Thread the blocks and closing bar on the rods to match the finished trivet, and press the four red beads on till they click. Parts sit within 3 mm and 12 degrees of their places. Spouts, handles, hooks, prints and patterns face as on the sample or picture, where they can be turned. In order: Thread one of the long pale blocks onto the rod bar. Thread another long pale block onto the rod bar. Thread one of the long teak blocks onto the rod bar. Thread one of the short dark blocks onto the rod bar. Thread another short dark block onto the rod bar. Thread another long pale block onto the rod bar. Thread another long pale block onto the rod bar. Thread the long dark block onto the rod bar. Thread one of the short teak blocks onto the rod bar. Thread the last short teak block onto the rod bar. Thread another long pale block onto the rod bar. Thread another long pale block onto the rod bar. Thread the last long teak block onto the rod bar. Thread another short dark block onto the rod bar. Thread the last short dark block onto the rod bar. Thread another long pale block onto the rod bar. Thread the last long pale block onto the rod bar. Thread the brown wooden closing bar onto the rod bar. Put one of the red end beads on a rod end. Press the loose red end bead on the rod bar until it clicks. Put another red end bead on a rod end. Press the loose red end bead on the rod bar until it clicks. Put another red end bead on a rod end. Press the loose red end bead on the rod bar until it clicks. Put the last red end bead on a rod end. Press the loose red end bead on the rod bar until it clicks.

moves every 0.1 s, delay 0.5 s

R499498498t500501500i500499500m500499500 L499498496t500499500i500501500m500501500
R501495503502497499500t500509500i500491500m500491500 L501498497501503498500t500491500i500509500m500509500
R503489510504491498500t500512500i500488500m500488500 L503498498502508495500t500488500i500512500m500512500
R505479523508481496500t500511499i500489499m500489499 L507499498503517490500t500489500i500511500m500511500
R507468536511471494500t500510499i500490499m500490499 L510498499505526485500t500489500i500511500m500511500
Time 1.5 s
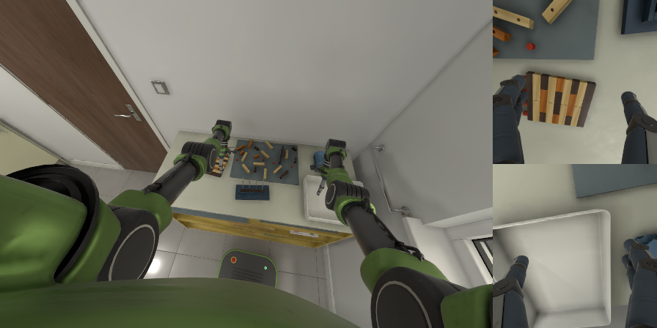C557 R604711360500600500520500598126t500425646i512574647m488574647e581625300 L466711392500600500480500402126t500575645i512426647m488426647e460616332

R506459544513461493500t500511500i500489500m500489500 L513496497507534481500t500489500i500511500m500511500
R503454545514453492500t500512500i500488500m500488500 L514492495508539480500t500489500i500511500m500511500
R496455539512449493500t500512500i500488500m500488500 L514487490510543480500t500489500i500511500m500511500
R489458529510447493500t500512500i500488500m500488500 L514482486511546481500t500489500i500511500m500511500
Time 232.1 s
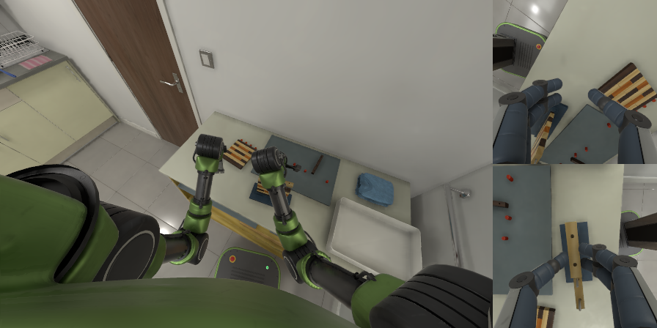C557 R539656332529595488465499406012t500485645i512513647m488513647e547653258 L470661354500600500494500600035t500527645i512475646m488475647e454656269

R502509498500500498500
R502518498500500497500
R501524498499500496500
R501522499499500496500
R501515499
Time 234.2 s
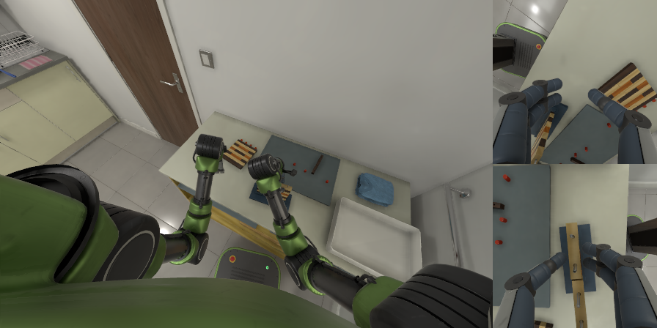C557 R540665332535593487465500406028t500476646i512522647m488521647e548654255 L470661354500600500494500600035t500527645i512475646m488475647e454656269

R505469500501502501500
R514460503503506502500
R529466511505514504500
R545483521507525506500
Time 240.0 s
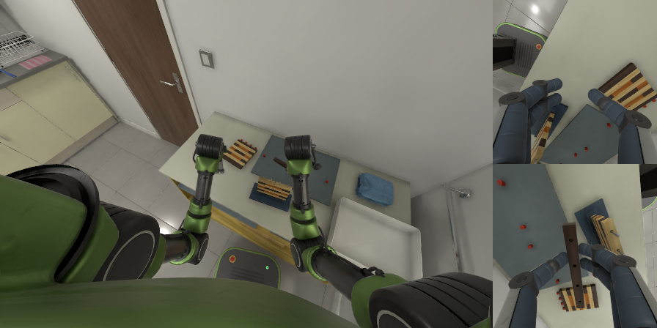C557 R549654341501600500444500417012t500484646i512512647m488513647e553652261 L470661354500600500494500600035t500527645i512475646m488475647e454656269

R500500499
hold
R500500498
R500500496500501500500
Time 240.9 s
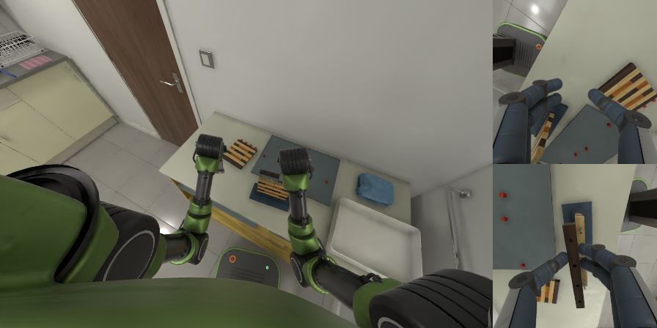C557 R541653335500600500466500406012t500484646i512512647m488513647e553654255 L470661354500600500494500600035t500527645i512475646m488475647e454656269

R499501495
R499502497
R500503498
R500504499
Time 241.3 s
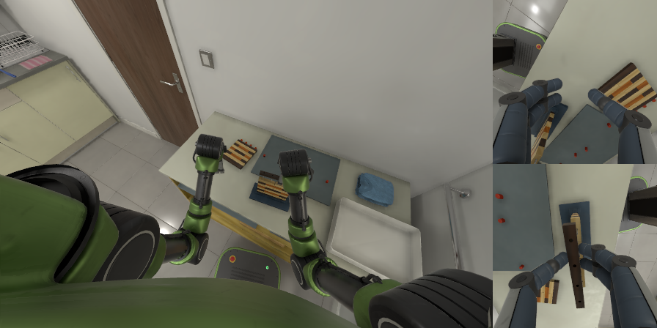C557 R540654333499600500465500406012t500484646i512512647m488513647e553654253 L470661354500600500494500600035t500527645i512475646m488475647e454656269

R500505499
R500505499
R500506499
R500506499
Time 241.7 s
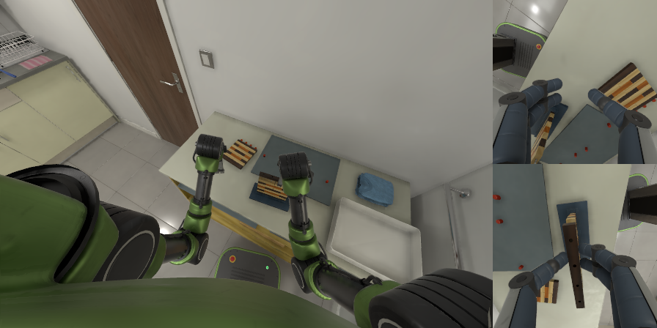C557 R540655332499600501464500407012t500484646i512512647m488513647e553655252 L470661354500600500494500600035t500527645i512475646m488475647e454656269

R500506499
R500506498
R500506498
R500506499
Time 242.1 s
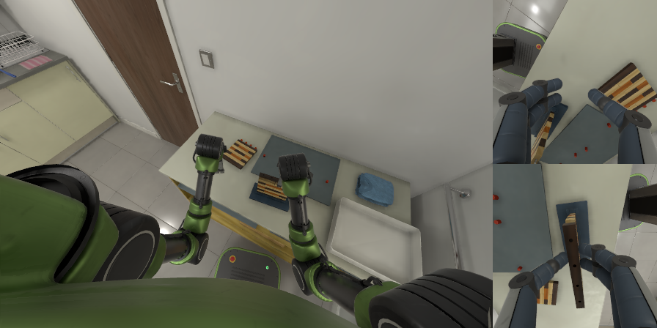C557 R540657332499600501464500407012t500484646i512512647m488513647e554655250 L470661354500600500494500600035t500527645i512475646m488475647e454656269

R500506499
R500505499
R500503499
hold
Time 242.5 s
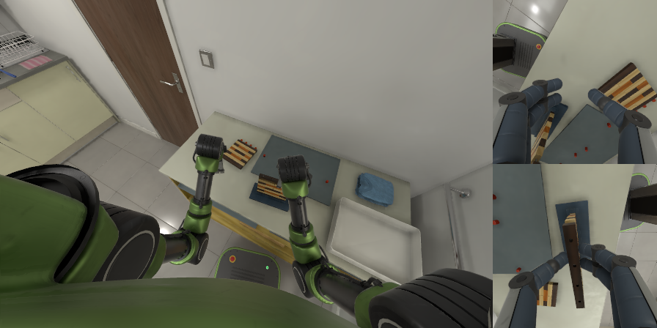C557 R540659332499600501464500407012t500484646i512512647m488513647e554655248 L470661354500600500494500600035t500527645i512475646m488475647e454656269

hold
hold
Rt500503499i500498500m500498500
Rt500499500i500499500m500499500
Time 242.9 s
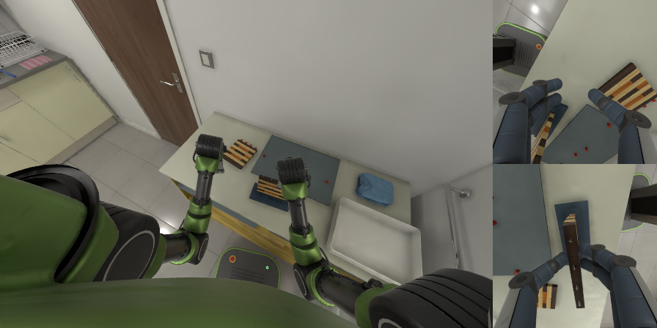C557 R540661332499600500464500407012t500484646i512512647m488513647e555655247 L470661354500600500494500600035t500527645i512475646m488475647e454656269

Rt500498500i500501500m500501500
Rt500497500i500503500m500503500
Rt500497500i500504500m500504500
Rt500494500i500509500m500508500
Rt500496500
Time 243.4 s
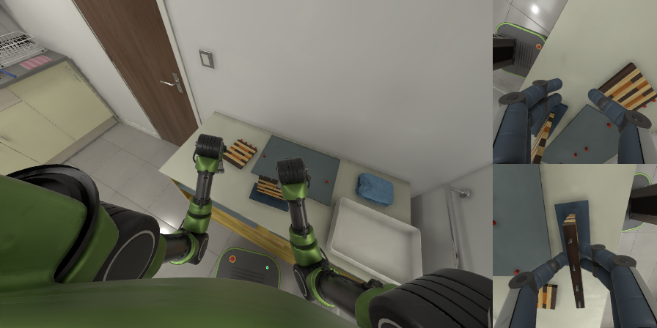C557 R540661332499600501464500407012t500484646i512513647m488513647e555655247 L470661354500600500494500600035t500527645i512475646m488475647e454656269

hold
hold
hold
R500494499i500500499
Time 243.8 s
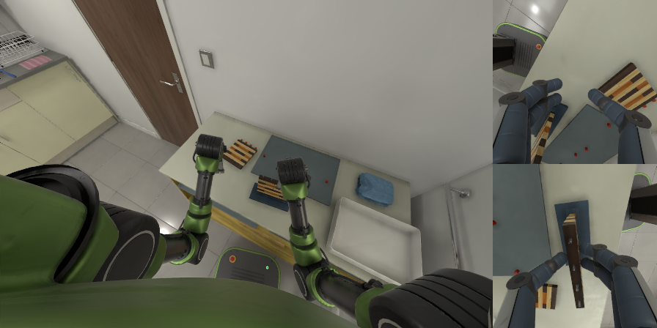C557 R540661332499600501464500407019t500480646i512516647m488516647e555655247 L470661354500600500494500600035t500527645i512475646m488475647e454656269

R500483499
R505475504500501500500
R515473512499502500500
R527484523499504500500
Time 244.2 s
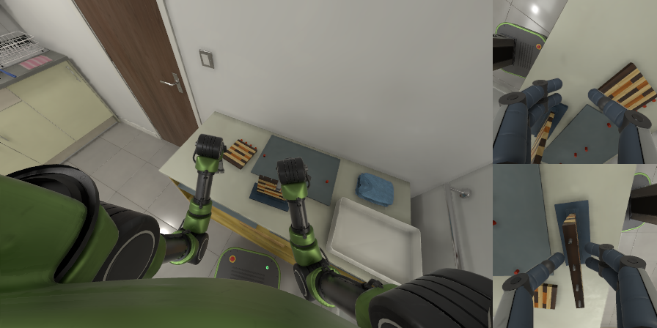C557 R540661332499600501464500407028t500477646i512522647m488522647e555655247 L470661354500600500494500600035t500527645i512475646m488475647e454656269

R539501534499505500500
R546519540500506499500
R547533540500506499500
R545542537500506499500
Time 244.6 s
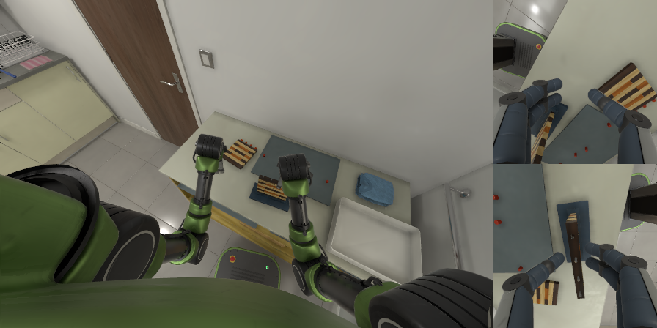C557 R542654334499600501463500407028t500477646i512522646m488522647e554654253 L470661355500600500494500600035t500527645i512475646m488475647e454656269

R542548535501506499500
R540551535501505499500
R540551535501505499500
R540551535501505499500
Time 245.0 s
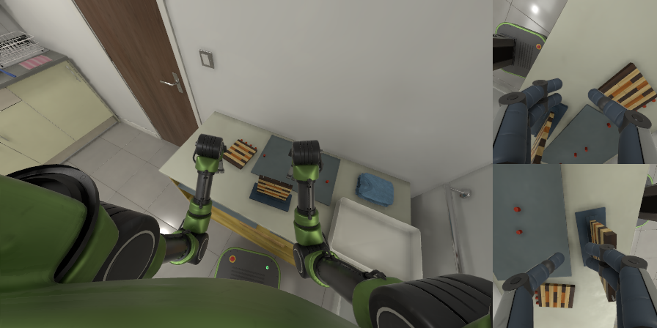C557 R556658347499600499457499410028t500477646i512522646m488522647e556653261 L470661354500600500494500600035t500527645i512475646m488475647e454656269

R540550535501505499500
R535544531502505500500
R528535524502504500500
R518523514
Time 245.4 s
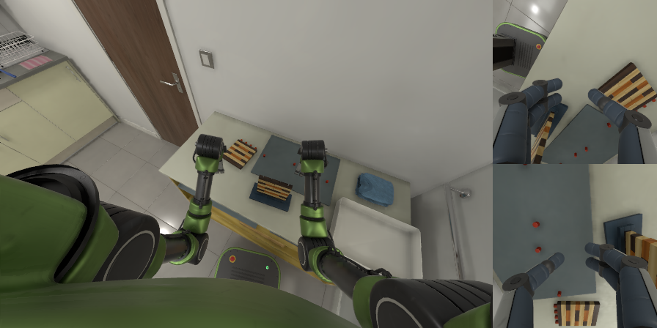C557 R571676360499600499451498413028t500477646i512522646m488522647e560651265 L470661354500600500494500600035t500527645i512475646m488475647e454656269

R509511506501501499500
hold
R500500500
hold
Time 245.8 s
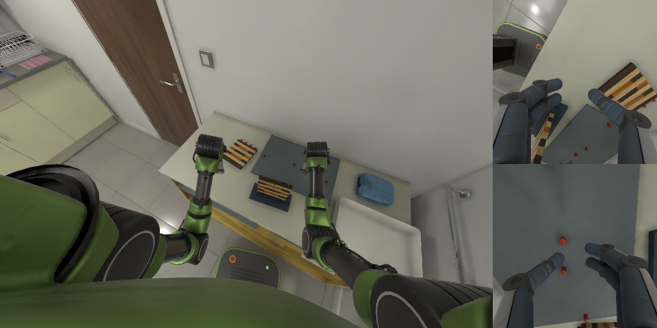C557 R583692371499600499446499416028t500477646i512522646m488522647e563648272 L470661354500600500494500600035t500527645i512475646m488475647e453656268

hold
R500507500t500506499i500496500m500494499
R500514500
R500517499t500505500i500496501m500494500
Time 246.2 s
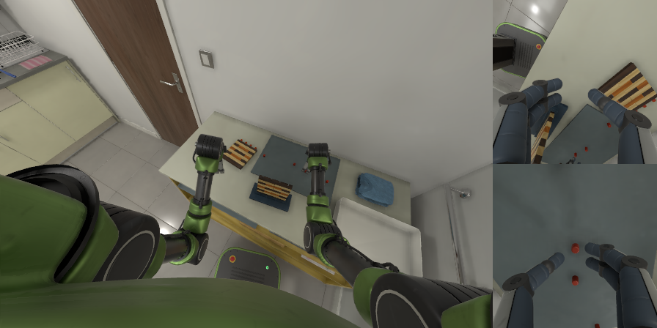C557 R586695373500600500445500417028t500477646i512522646m488522647e564648273 L470661354500600500494500600035t500527645i512475646m488475647e453656269

R499515499t500504500i500496500m500495500
R499510499t500504500i500495500m500495500
R499506499t500505500i500494500m500495500
R500502499t500504500i500495500m500495500
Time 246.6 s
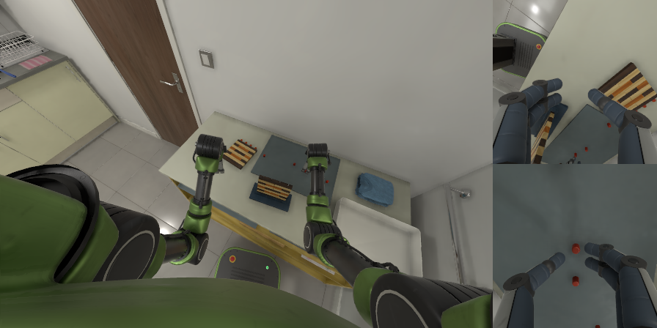C557 R586697374500600500445500417021t500481645i512520646m488518647e564648273 L470661354500600500494500600035t500527645i512475646m488475647e453656268

Rt500504500i500495500m500495500
Rt500505500i500495500m500495500
Rt500499500i500495500m500499500
Rt500502499i500498499m500498499
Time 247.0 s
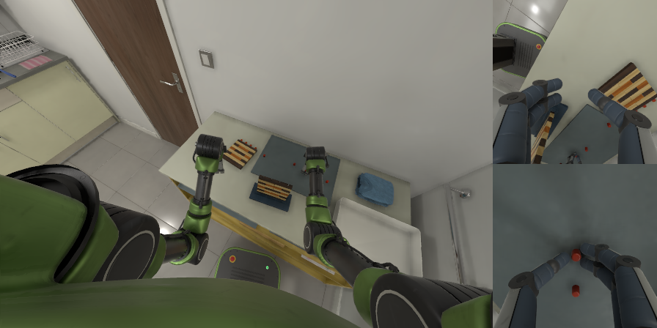C557 R586702374500600500445500417011t500486645i512514647m488513647e564648273 L470661354500600500494500600035t500527645i512475646m488475647e453656269

Rt500505498i500497498m500496498
Rt500505498i500499498
R500498500i500498499m500497499
R500489499
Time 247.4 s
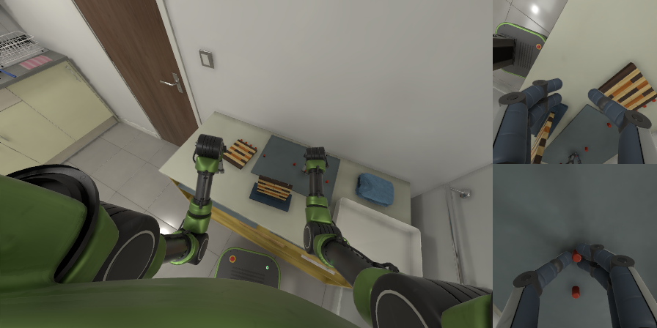C557 R586702374500600500445500417005t500488646i512510647m488509647e564648273 L470661354500600500494500600035t500527645i512475646m488475647e453656269

R499477498t500503499
R494462494i500497499
R488451488500499500500
R479447478500497500500
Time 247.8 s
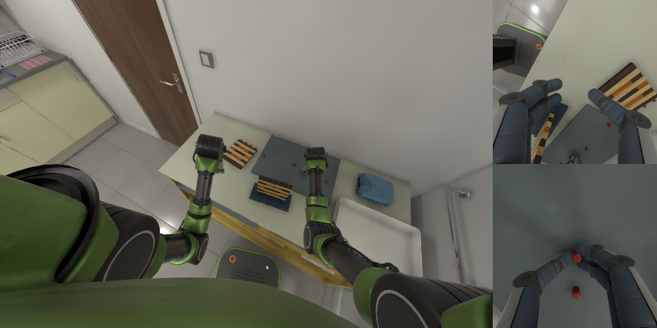C557 R586702374500600500445500417004t500489645i512510646m488509647e564648273 L470661354500600500494500600035t500527645i512475646m488475647e453656268

R472448469500495500500i500496499
R466452463500494500500t500504499m500496499
R463454461499494500500
R462456460499494500500
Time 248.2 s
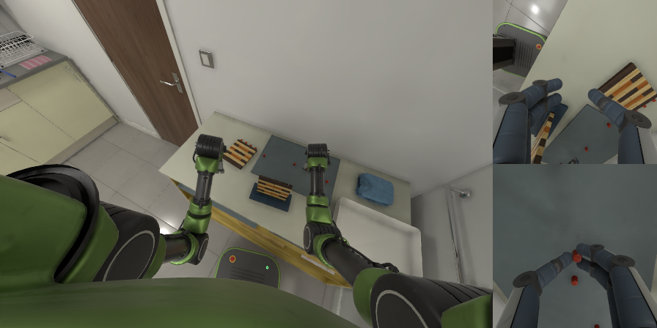C557 R584691372500600500445500416004t500489645i512511647m488509647e563648272 L470661354500600500494500600035t500527645i512475646m488475647e453656268

R462458460499494501500m500496498
R461461458499494501500
R460464457499493500500
R459471454499493500500
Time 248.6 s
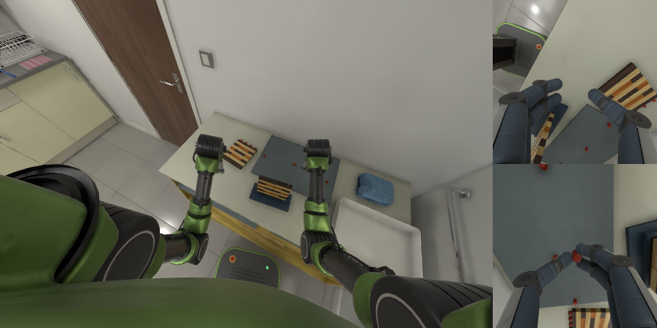C557 R573673361500600501451501413003t500489645i512510647m488509647e560651265 L470661354500600500494500600035t500527645i512475646m488475647e453656269

R460478454499493500500
R467488460499494500500
R476495470499495500500
R487500482
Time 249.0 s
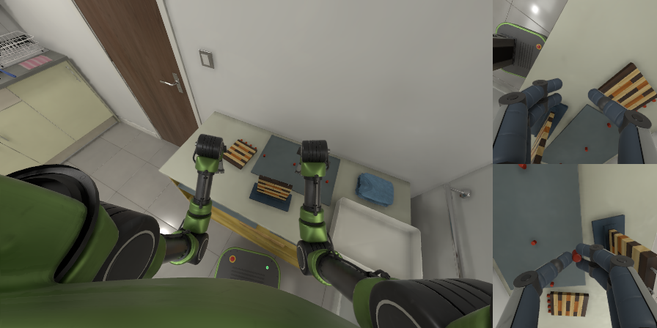C557 R560659346500600501458501409003t500489645i512510647m488508647e557653259 L470661354500600500494500600035t500527645i512475646m488475647e454656269

hold
hold
hold
hold
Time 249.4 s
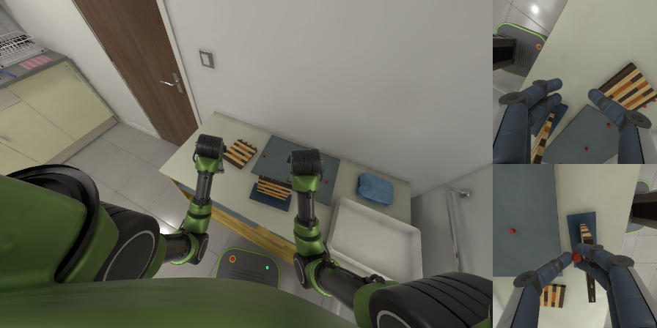C557 R548653332501600501465501406003t500489645i512510647m488508647e555655252 L470661354500600500494500600035t500527645i512475646m488475647e454656269

hold
R500501499499499501500
R500503499
R501504499
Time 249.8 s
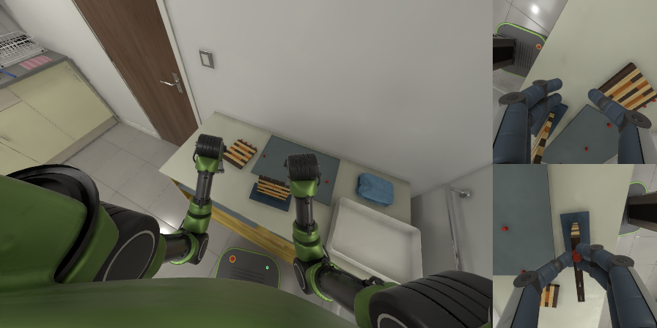C557 R546653330500600500466500406003t500489645i512510647m488508647e555655251 L470661354500600500494500600035t500527645i512475646m488475647e454656269

R501504499
R500504499m500498499
R500504499
R500505499
R500505499
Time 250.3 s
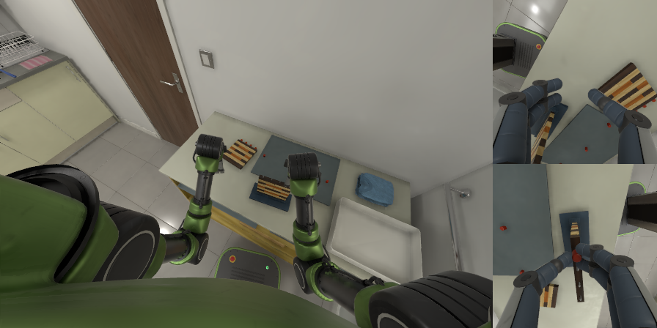C557 R546654330500600499466499406003t500489645i512510647m488508647e555655251 L470661354500600500494500600035t500527645i512475646m488475647e454656269

hold
Rt500503499i500497499
hold
hold
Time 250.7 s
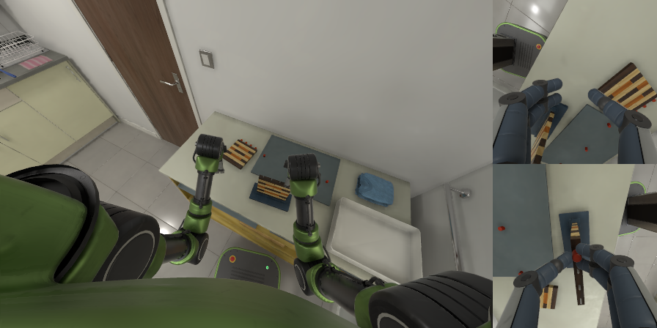C557 R546656331500600499466499406003t500489645i512510647m488509647e555655250 L470661354500600500494500600035t500527645i512475646m488475647e454656269

Rt500502499i500499499m500499499
Rt500501500i500499500m500500501
Rt500498500i500501500m500502500
Rt500497500i500503500m500503500
Rt500496500i500504500m500504500
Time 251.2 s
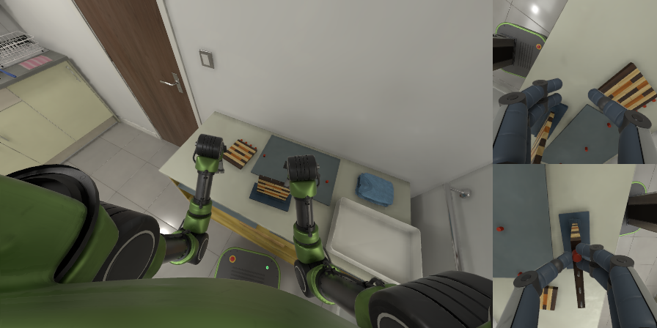C557 R546657331500600499466499406003t500489646i512510647m488509647e555655249 L470661354500600500494500600035t500527645i512475646m488475647e454656269

Rt500492500i500508500m500509500
Rt500491500i500509500m500510500
hold
hold
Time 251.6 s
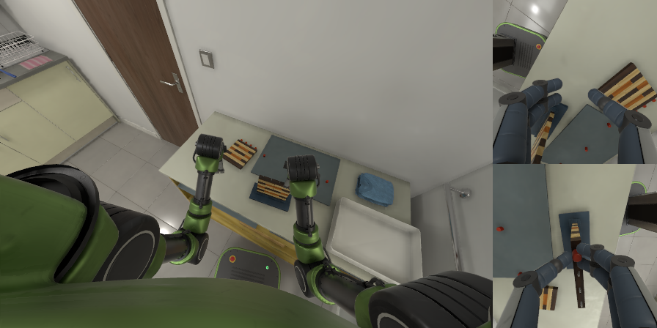C557 R546657331499600499466499406007t500487646i512512647m488510647e555655249 L470661354500600500494500600035t500527645i512475646m488475647e454656269

hold
hold
hold
R500497498
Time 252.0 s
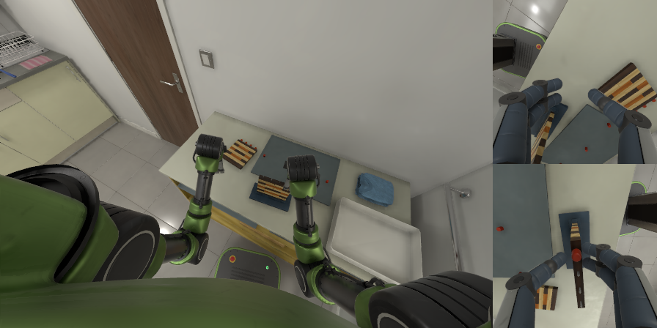C557 R546657331499600499466499406025t500478646i512520647m488520647e555655249 L470661354500600500494500600035t500527645i512475646m488475647e454656269

R499491497
R498487493
R496486487
R495490483
R495496483501500500500
R496502487
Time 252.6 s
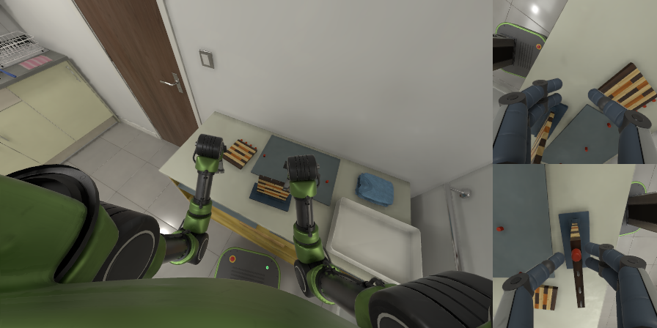C557 R546656330499600499466499406028t500477646i512522647m488522647e555655249 L470661354500600500494500600035t500527645i512475646m488475647e454656269

R498507493
R499510497
R500512499
R500515499
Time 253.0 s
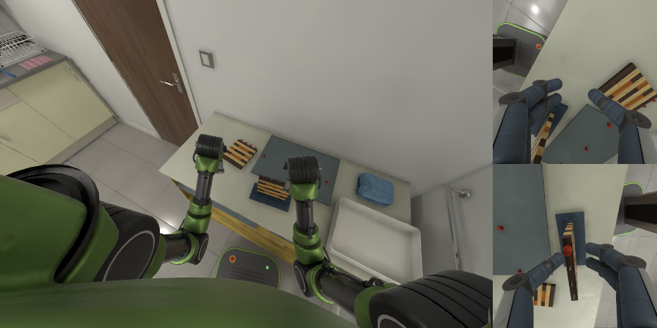C557 R545652326500600499466499406028t500477646i512522647m488522647e555655248 L470661354500600500494500600035t500527645i512475646m488475647e454656269

R500517499t500496502
R500517498t500494503
R500516498t500491504
R500512499t500488506
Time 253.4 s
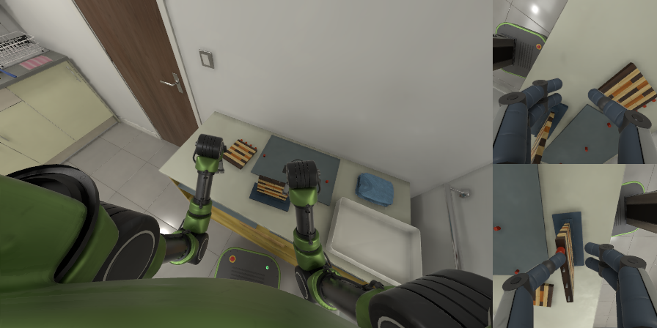C557 R545654325500600501466501406025t500480644i512522647m488522647e556656245 L470661355500600500494500600035t500527645i512475646m488475647e454656269

R500506499t500486506
R500499499t500485507
R500494499t500486506
R500493499t500490504
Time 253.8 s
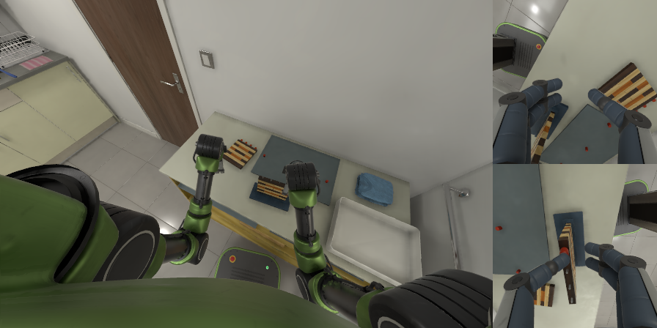C557 R545655325500600503466503406020t500485641i512522647m488522647e556656244 L470661355500600500494500600035t500527645i512475646m488475647e454656270

hold
Rt500502499
R500498498t500507497
Rt500508497
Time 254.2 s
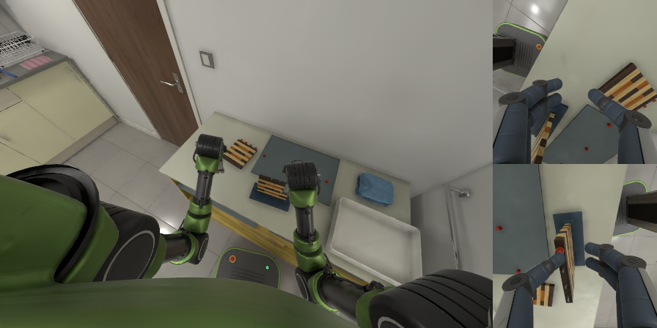C557 R544653324500600501466501406031t500474647i512522647m488522647e556656246 L470661355500600500494500600035t500527645i512475646m488475647e454656269

hold
hold
hold
R497494511
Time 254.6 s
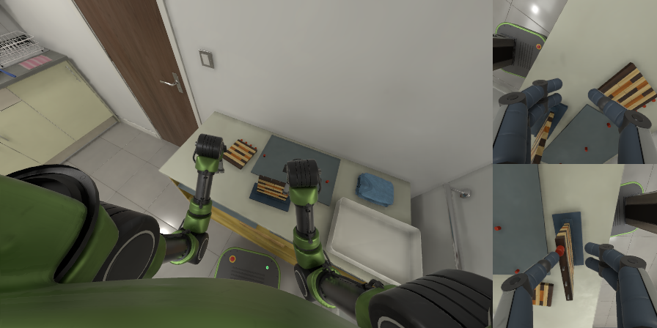C557 R544652324499600500466500406033t500472648i512522647m488522647e555656247 L470661354500600500494500600035t500527645i512475646m488475647e454656269

R495490525
R491489545499500500500
R488495560
R486507568
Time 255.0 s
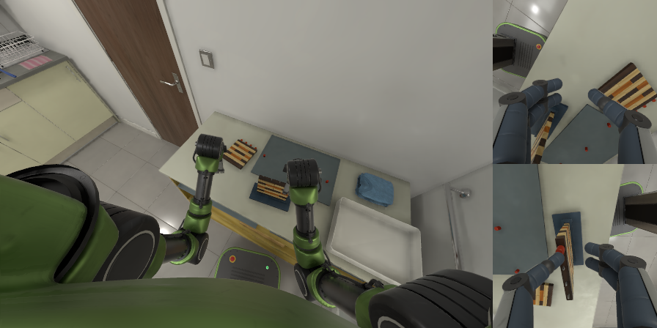C557 R544652324499600500466500406028t500477646i512522647m488522647e555656247 L470661354500600500494500600035t500527645i512475646m488475647e454656269

R485520568500499499500
R486533564
R487542560
R489548557
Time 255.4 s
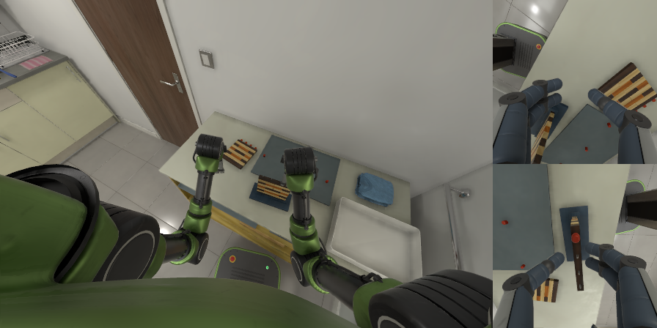C557 R542649338499600498466498406028t500477646i512522647m488522647e552652261 L470661355500600500494500600035t500527645i512475646m488475647e454656269

R489551556
R489552555503499500500
R489553555
R489552554
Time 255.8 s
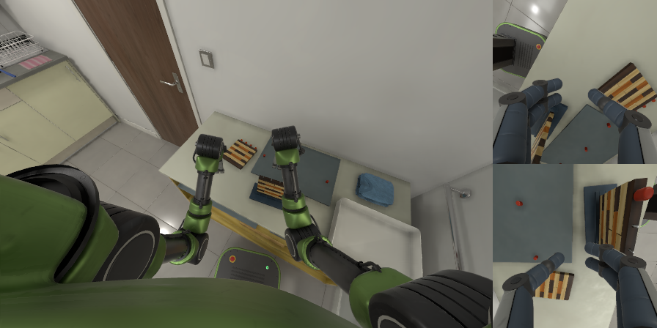C557 R536659361501600497467498406028t500477646i512522647m488522647e548647274 L470661354500600500494500600035t500527645i512475646m488475647e454656268

R490549552
R491541543
R494531532502500501500
R496518517
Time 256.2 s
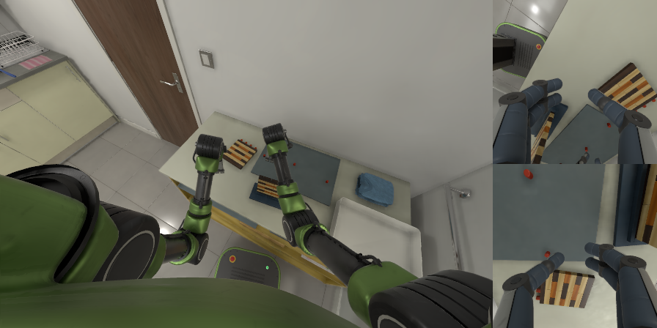C557 R532677382501600498468498405028t500477646i512522647m488522647e546641284 L470661354500600500494500600035t500527645i512475646m488475647e454656268

hold
R500501500
hold
hold
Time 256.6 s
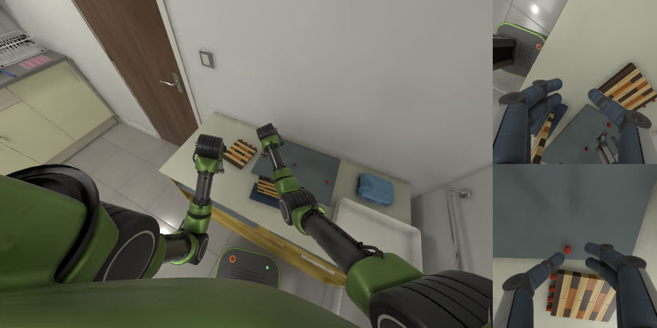C557 R528693398501600499468499405028t500477646i512522647m488522647e543630298 L470661354500600500494500600035t500527645i512475646m488475647e454656268

R501508499t500505500i500495500m500495500
R501515499500499500500t500506500i500494500m500494500
R501517499t500506500i500494500m500494500
R501515499501499500500t500506500i500494500m500494500
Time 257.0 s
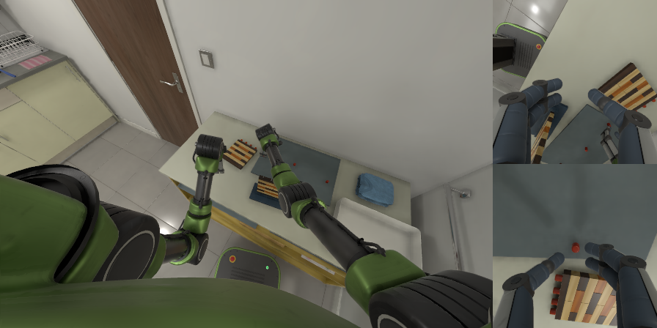C557 R528695400500600500468500405028t500477646i512522647m488522647e543628300 L470661354500600500494500600035t500527645i512475646m488475647e454656268

R501510499t500506500i500494500m500494500
R501506499t500506500i500494500m500494500
Rt500506500i500494500m500494500
Rt500506499i500494499m500494499
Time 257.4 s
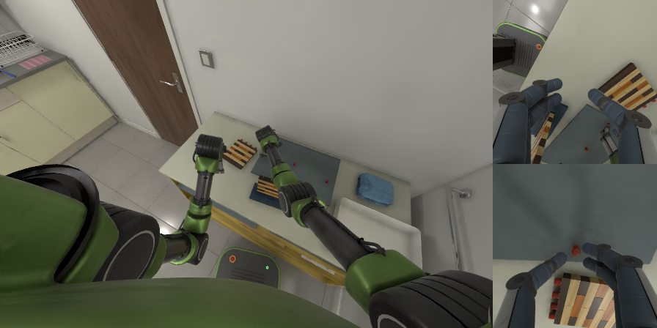C557 R528699400500600500469500405018t500482646i512517647m488517647e543627300 L470661354500600500494500600035t500527645i512475646m488475647e454656268

Rt500502499i500498499m500498499
Rt500505498i500497498m500496498
Rt500506497i500496498m500495498
hold
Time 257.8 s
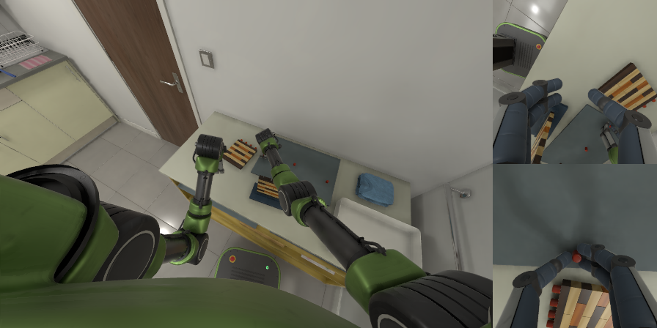C557 R528702400500600500469501405005t500488646i512511647m488511647e542627301 L470661354500600500494500600035t500527645i512475646m488475647e454656268

hold
R500498498
R500488498
R501475497
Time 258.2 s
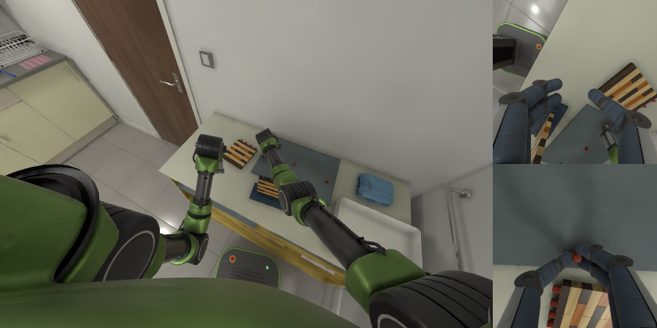C557 R528702400500600501469501405003t500489646i512509647m488510647e542627301 L470661354500600500494500600035t500527645i512475646m488475647e454656268

R502458489
R504447477
R507445461500501500500
R509447449
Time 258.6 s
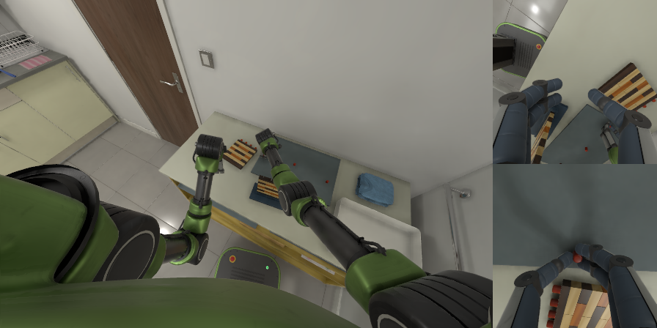C557 R528702400500600500469500405003t500490645i512509647m488510647e542627301 L470661354500600500494500600035t500527645i512475646m488475647e454656268

R511452442
R511454439
R511457438
R511459437498501500500
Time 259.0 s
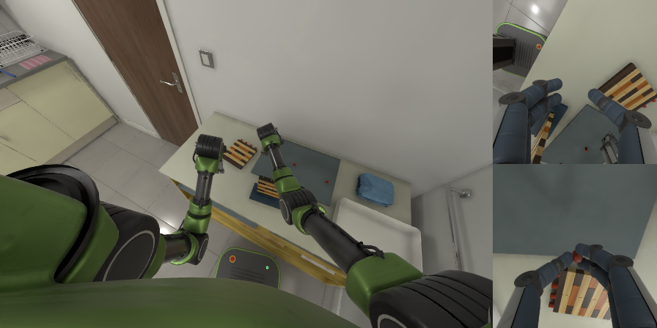C557 R529685394500600501469501405003t500490645i512509647m488510647e544635292 L470661354500600500494500600035t500527645i512475646m488475647e454656268

R511461435
R510464434
R509472432499501500500
R507480432
